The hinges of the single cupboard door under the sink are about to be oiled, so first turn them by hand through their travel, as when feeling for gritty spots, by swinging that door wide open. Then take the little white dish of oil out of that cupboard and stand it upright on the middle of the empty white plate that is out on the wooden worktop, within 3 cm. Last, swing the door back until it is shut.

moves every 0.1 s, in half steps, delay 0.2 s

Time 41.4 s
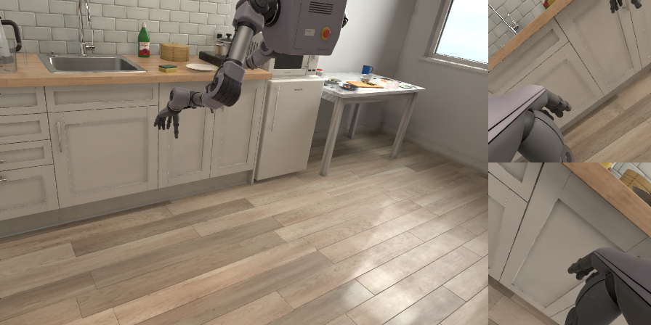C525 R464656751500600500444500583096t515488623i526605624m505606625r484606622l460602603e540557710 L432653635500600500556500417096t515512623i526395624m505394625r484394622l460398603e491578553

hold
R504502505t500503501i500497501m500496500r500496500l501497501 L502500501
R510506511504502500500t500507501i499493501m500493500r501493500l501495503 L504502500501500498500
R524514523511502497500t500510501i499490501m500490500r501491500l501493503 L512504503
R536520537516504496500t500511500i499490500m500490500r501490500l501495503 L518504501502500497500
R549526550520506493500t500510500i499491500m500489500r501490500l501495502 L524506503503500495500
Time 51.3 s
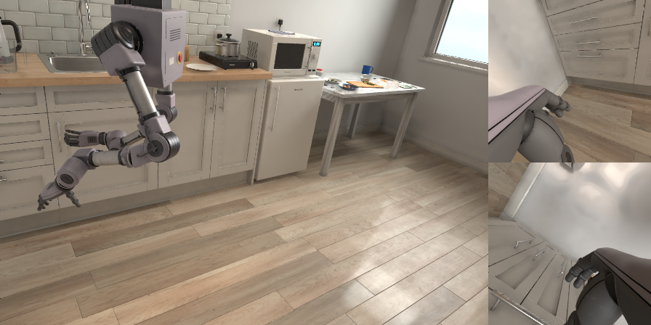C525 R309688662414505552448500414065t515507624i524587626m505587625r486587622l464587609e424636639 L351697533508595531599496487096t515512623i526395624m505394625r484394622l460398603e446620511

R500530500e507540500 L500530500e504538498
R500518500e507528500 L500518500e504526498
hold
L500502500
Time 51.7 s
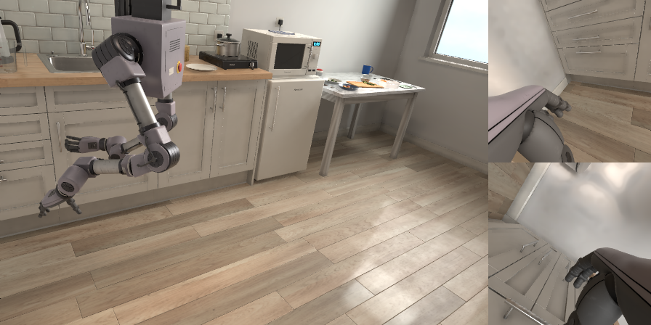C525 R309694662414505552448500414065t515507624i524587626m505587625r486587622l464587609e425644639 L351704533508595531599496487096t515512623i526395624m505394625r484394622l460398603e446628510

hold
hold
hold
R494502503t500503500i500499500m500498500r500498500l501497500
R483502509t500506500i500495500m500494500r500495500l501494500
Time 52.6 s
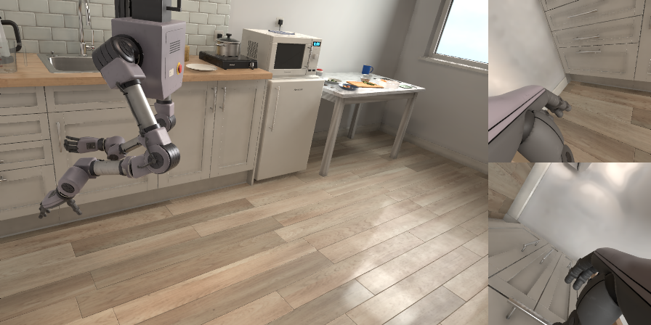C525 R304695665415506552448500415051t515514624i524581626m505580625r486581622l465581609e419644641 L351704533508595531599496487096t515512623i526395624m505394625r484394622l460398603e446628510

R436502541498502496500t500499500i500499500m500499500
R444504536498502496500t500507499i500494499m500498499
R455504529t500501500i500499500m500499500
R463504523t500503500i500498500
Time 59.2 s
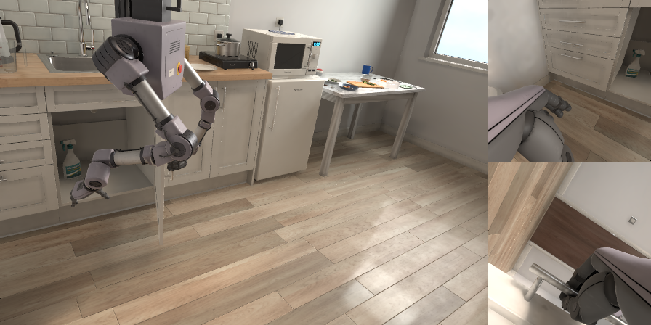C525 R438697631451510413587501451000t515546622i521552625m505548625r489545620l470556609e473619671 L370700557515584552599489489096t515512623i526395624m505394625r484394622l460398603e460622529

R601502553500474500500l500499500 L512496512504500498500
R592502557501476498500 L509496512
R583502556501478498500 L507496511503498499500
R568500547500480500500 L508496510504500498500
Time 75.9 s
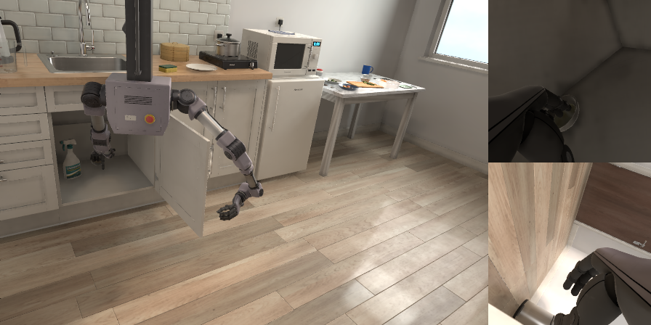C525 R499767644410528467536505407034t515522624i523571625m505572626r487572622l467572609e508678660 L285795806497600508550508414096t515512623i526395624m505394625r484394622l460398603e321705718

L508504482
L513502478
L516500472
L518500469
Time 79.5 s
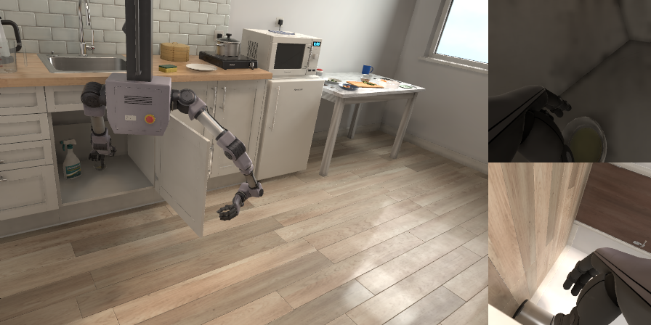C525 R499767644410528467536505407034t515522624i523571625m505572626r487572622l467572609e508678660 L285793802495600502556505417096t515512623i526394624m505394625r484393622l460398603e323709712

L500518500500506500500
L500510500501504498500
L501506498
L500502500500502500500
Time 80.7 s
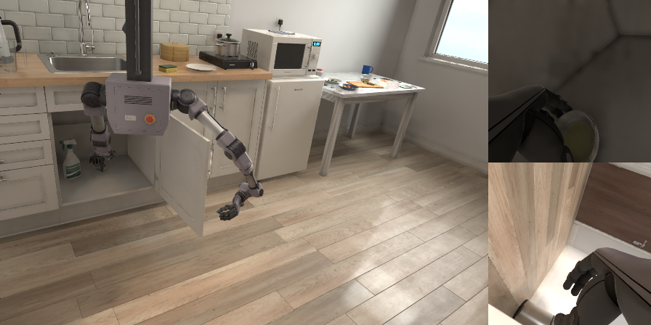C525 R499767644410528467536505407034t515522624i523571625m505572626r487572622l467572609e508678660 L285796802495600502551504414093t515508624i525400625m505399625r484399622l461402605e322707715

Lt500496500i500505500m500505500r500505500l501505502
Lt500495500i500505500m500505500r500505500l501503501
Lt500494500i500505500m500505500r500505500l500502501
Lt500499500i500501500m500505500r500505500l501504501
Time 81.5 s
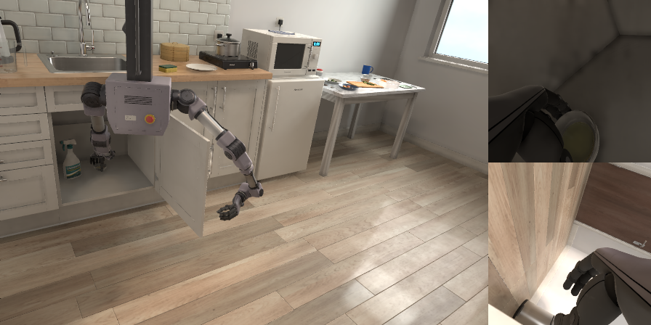C525 R499767644410528467536505407034t515522624i523571625m505572626r487572622l467572609e508678660 L285796802495600502551505414078t515502624i525408625m505409625r486412622l464414609e322707715

Lt502477500
L500496500500498500500m500506500
L499490502500496500500
L501480503500492500500
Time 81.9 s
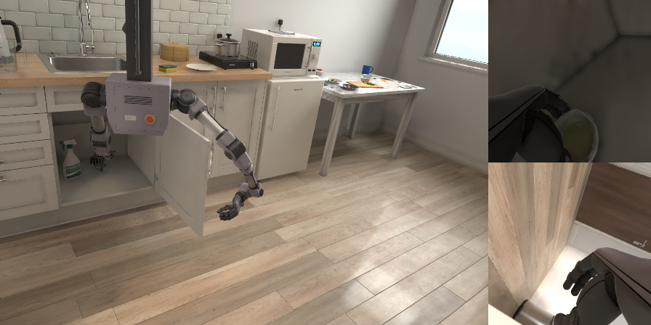C525 R499767644410528467536505407034t515522624i523571625m505572626r487572622l467572609e508678660 L285796802495600502552505415075t514498625i525408625m505408625r486414622l464413610e322707715

L501470503500486500500
L503460495500484500500
L506454482500482500500
L513460459500484500500
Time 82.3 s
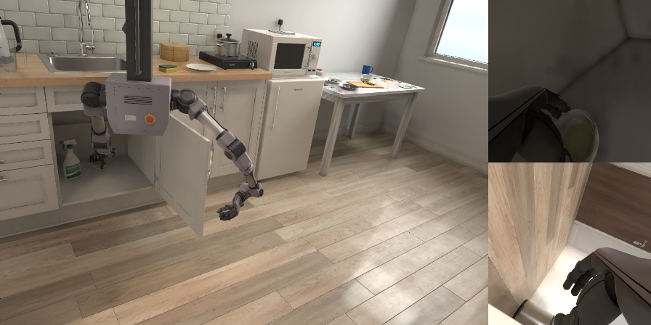C525 R499767644410528467536505407034t515522624i523571625m505572626r487572622l467572609e508678660 L285790802495600502559505420074t514497625i525408625m505408625r486414622l464413610e324709711

L516470437500486500500
L520484419500490500500
L523492409500494500500
L524498405
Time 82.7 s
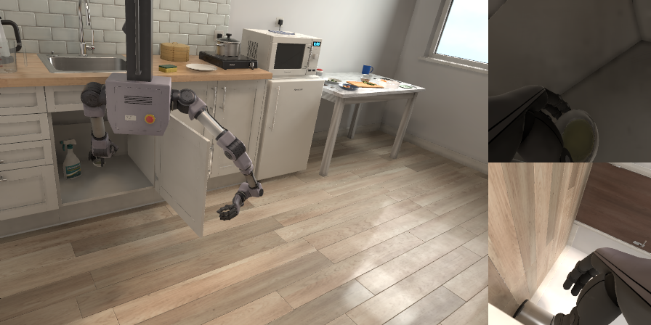C525 R499767644410528467536505407034t515522624i523571625m505572626r487572622l467572609e508678660 L288783789495600502568505426074t514497625i525408625m505408625r486414622l464413610e329715695

L523500407
L524500408t503480500i499513501
L524500408497502501500
L524502408498504499500
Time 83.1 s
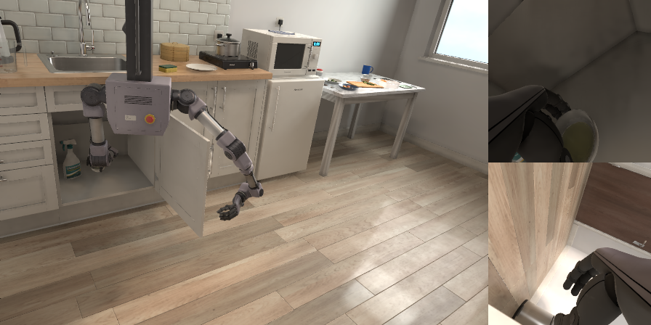C525 R499767644410528467536505407034t515522624i523571625m505572626r487572622l467572609e508678660 L293782768495600502568505427074t515497625i525408625m505408625r486414622l464413610e334718673

L525502406500506500500
L524502405500508500500
L524502405500510500500
L524500408500510500500
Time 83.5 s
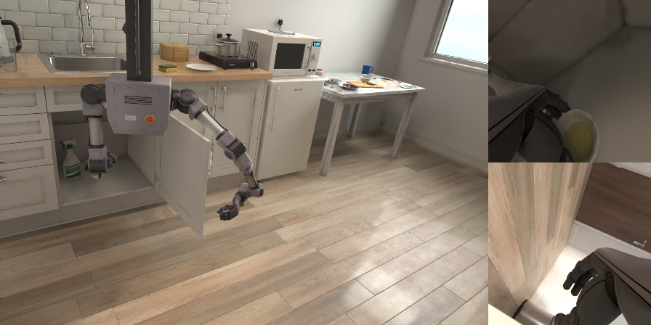C525 R499767644410528467536505407034t515522624i523571625m505572626r487572622l467572609e508678660 L299783747494600502565505424074t515497625i525408625m505408625r486414622l464413610e339715653

L525496406500510500500
L526494409500512500500
L524492412498512499500
L520490426498510499500
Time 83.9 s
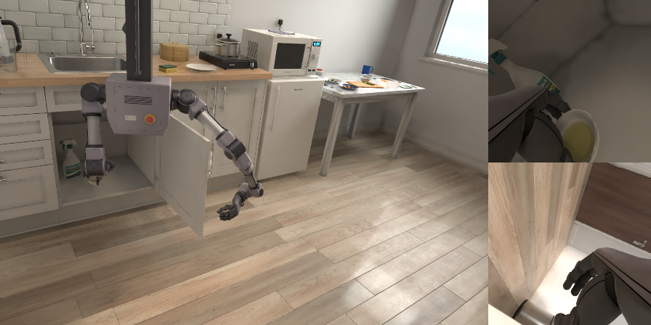C525 R499767644410528467536505407034t515522624i523571625m505572626r487572622l467572609e508678660 L304782727494600502559505419074t515497625i525408625m505408625r486414622l464413610e343707634

L516490442500508500500
L511492462500506500500
L506494478
L502496492
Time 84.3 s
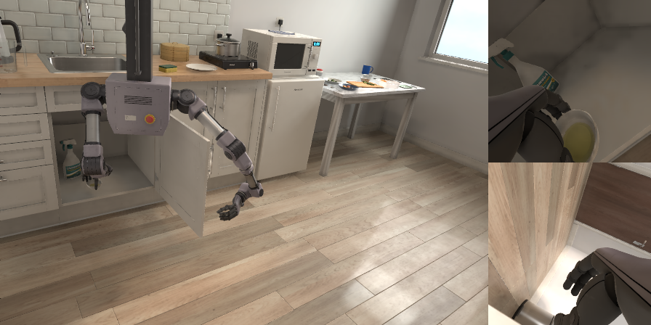C525 R499767644410528467536505407034t515522624i523571625m505572626r487572622l467572609e508678660 L308780714494600502553505416074t515497625i525408625m505408625r486414622l464413610e346699622

hold
L500500500
hold
hold
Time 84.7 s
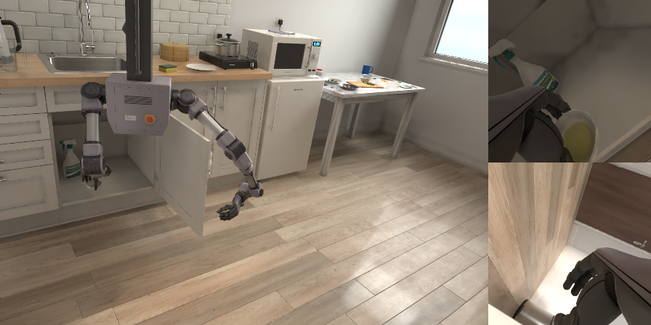C525 R499767644410528467536505407034t515522624i523571625m505572626r487572622l467572609e508678660 L308780713495600502553504415074t515497625i525408625m505408625r486414622l464413610e346699621

hold
hold
hold
hold
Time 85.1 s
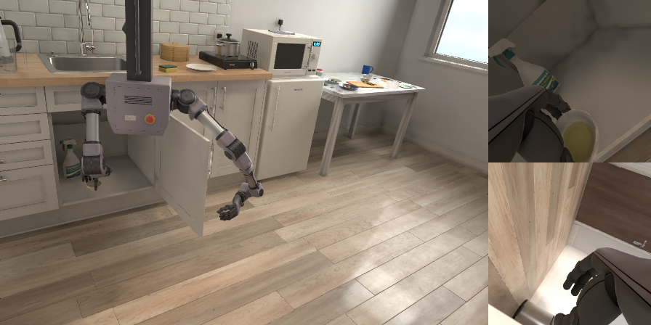C525 R499767644410528467536505407034t515522624i523571625m505572626r487572622l467572609e508678660 L308780712495600502553504415074t515497625i525408625m505408625r486414622l464413610e346699621

hold
hold
B499500500
B496498500
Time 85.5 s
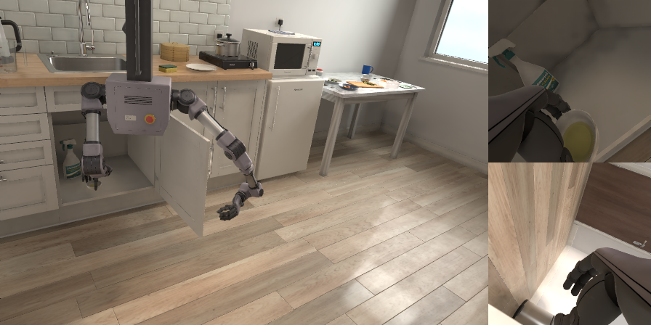C525 R499767644410528467536505407034t515522624i523571625m505572626r487572622l467572609e508678660 L308780712495600502553504415074t515497625i525408625m505408625r486414622l464413610e346699621

B490494498
B483490497
B477486496
B471483495
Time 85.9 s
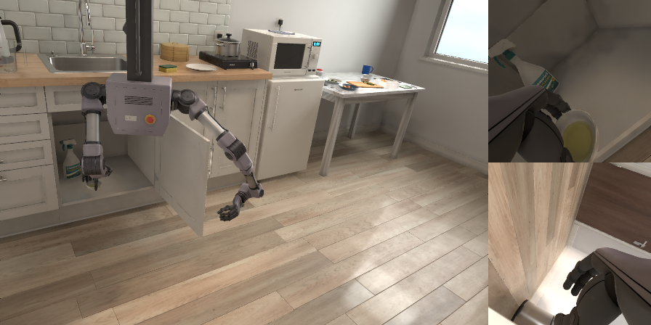C525 R501767641410528467536505407034t515522624i523571625m505572626r487572622l467572609e511678656 L310779710495600502553505415074t515497625i525408625m505408625r486414622l464413610e348699618

B466479494
B460476493
B455474493
B451472492
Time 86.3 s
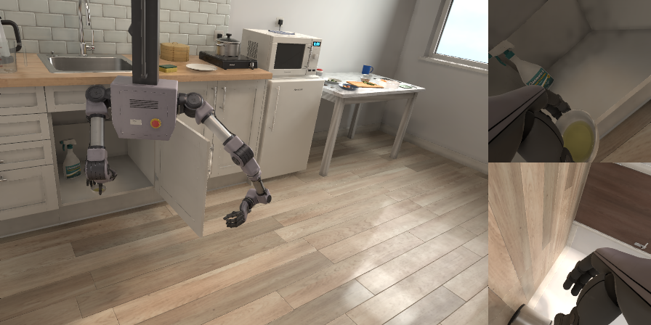C525 R511767626409528469534505406034t515522624i523571625m505572626r487572622l467572609e521678641 L322779698495600502551504414074t515497625i525408625m505408625r486414622l464413610e358699605

B448469491
B446468491
B442466490
B439464490
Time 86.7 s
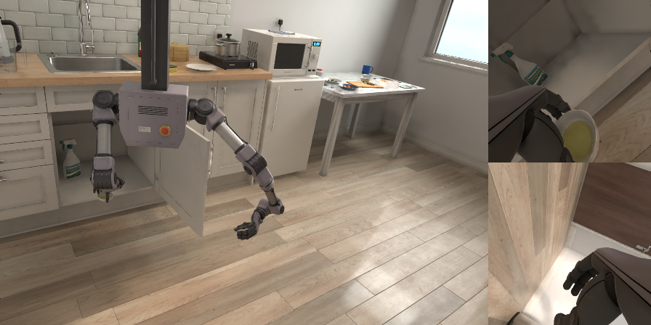C525 R527767601409528471532505405034t515522624i523571625m505572626r487572622l467572609e536678617 L339780678495600502549504413074t515497625i525408625m505408625r486414622l464413610e373699586

B438464489
Lt501481499i499514500 B439464490
B438464489
B439464490
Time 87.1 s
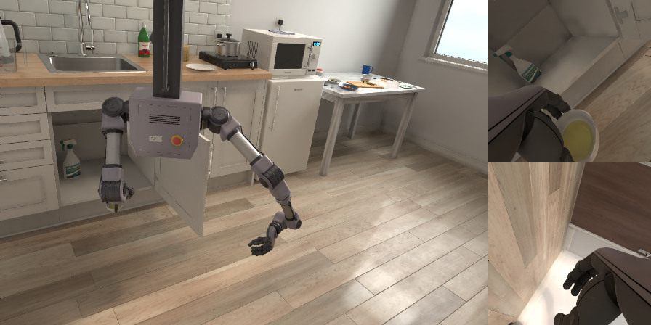C525 R544767572408528474529505404034t515522624i523571625m505572626r487572622l467572609e554678588 L359780655495600502546504411074t515497625i525408625m505408625r486414622l464413610e389699562

B440465490
B443467490
B445468490
B448469491
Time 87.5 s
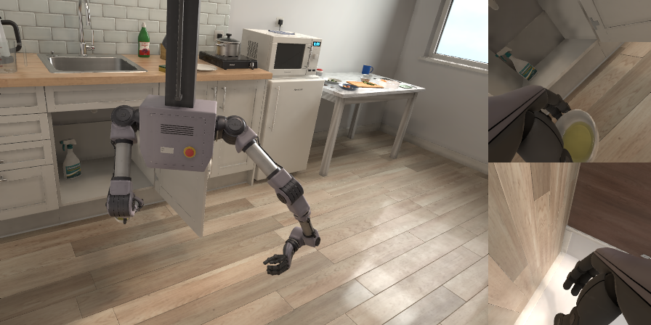C525 R560766544407528477526505403034t515522624i523571625m505572626r487572622l467572609e570678559 L377780633495600502544504410074t515498624i525408625m505408626r486414622l464413610e404699538

B452472492
B457475493
B461477494
B467480494
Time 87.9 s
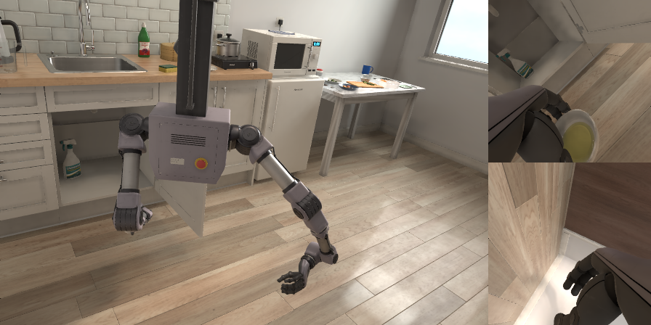C525 R572766520406528479523505403034t515522624i523571625m505572626r487572622l467572609e582678535 L392780613495600502541504409074t515498624i525408625m505408626r486414622l464413610e416699519

B473484495
B478487496
B485491498
B492495499
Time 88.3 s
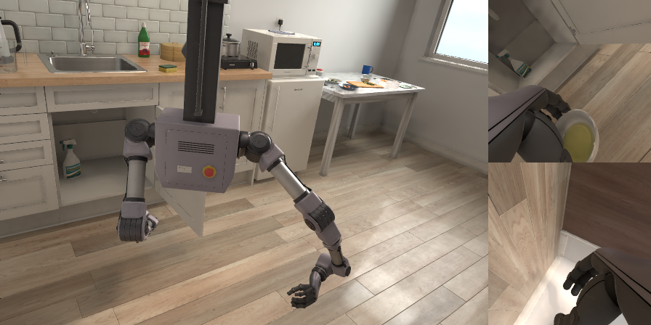C525 R578766506406528481522505402034t515522624i523571625m505572626r487572622l467572609e589678521 L400780602495600502540504408074t515498624i525408625m505408626r486414622l464413610e423699507

hold
hold
hold
hold
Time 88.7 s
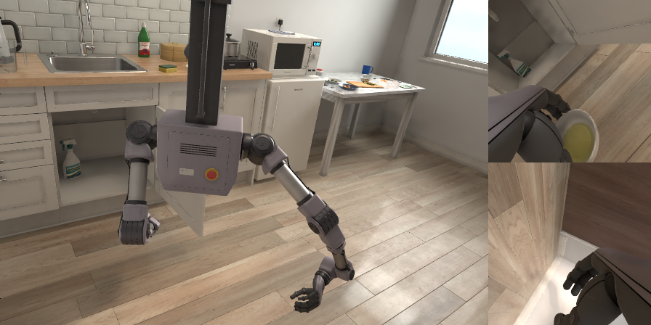C525 R579767504406528481521505402034t515522624i523571625m505572626r487572622l467572609e590678519 L401780601495600503540504408074t515498624i525408625m505408626r486414622l464413610e424699505

Lt503480500
hold
hold
hold
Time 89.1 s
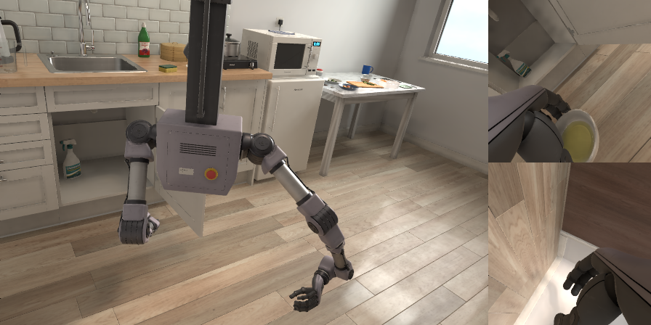C525 R579767504406528481521505402034t515522624i523571625m505572626r487572622l467572609e590678519 L401780600495600503540504408074t516498624i525408625m505409626r486414622l464413610e424699505

hold
hold
hold
L498498508
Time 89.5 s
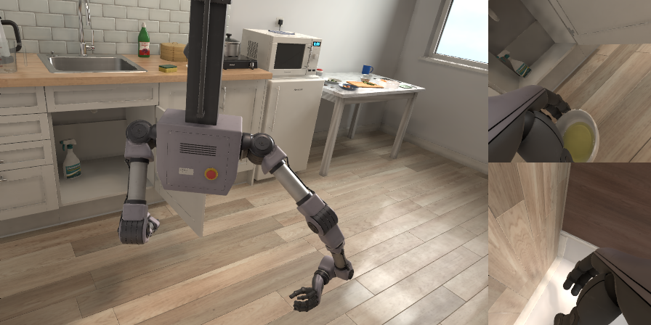C525 R579767504406528481521505402034t515522624i523571625m505572626r487572622l467572609e590678519 L401780601495600503540504408074t516498624i525408625m505409626r486414622l464413610e424699505

L495496520500498500500
L493492540500494500500
L489488558500492500500
L488482576500490500500
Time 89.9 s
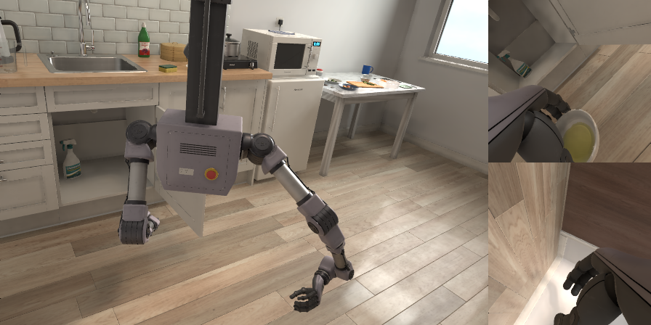C525 R579767504406528481521505402034t515522624i523571625m505572626r487572622l467572609e590678519 L400779605495600502542504409074t516498624i525408625m505409626r486414622l464413610e424701508

L486476591502488501500
L486468599500488500500t501480500
L486462599500490500500
L488456595500492500500
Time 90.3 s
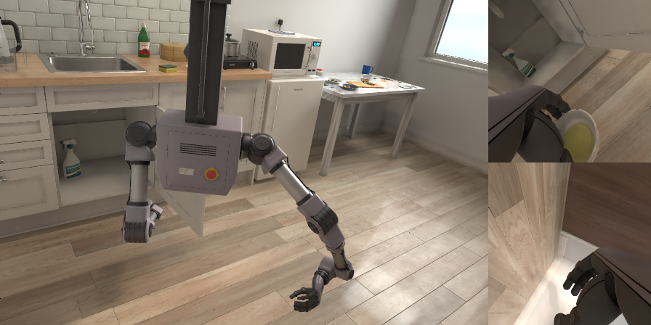C525 R579767504406528481521505402034t515522624i523571625m505572626r487572622l467572609e590678519 L397774623495600502549504413074t516498624i525408625m505409626r486414622l464413610e423710523

L490454592500492500500
L490448592500492500500
L492444588500494500500
L492438588502494501500
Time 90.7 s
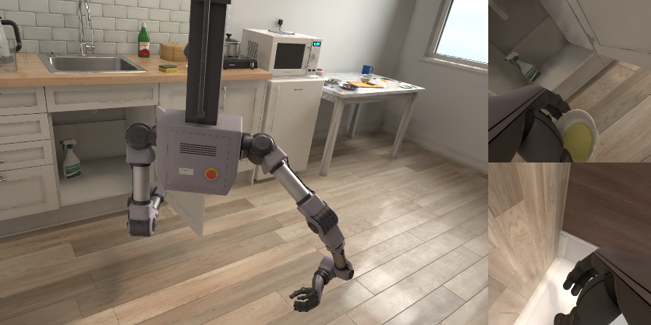C525 R579767504406528481521505402034t515522624i523571625m505572626r487572622l467572609e590678519 L395764644495600502554504416074t515498624i525408625m505409626r486414622l464413610e422716542

L492436584
L495434580499496502500
L495428580499496502500
L495426576500496500500
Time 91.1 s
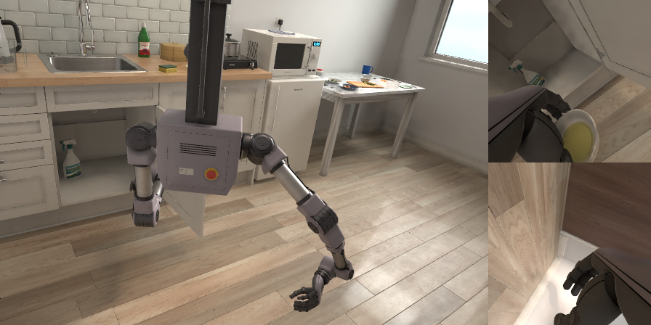C525 R579767504406528481521505402034t515522624i523571625m505572626r487572622l467572609e590678519 L393750662495600502557504418074t515498624i525408625m505409626r486414622l464413610e422718562

L493422575
L493420570
L494418569502498501500
L495418564
